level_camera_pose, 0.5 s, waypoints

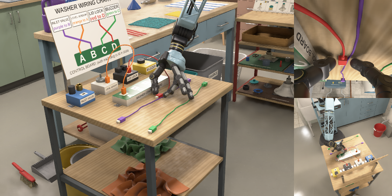R 30 596 1378, -38 79 -49, 78 -1 -62, 27, tips 0 -26 175, 30 124 157, 0 24 178, -30 124 157. Base. Camera 619, -2 41 91, 100 5 0
R507649594462579451578499438027t500500500i500500500m500500500r500500500 B500500500

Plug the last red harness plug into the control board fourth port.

R507649594462579451578499438018t500504501m500495500
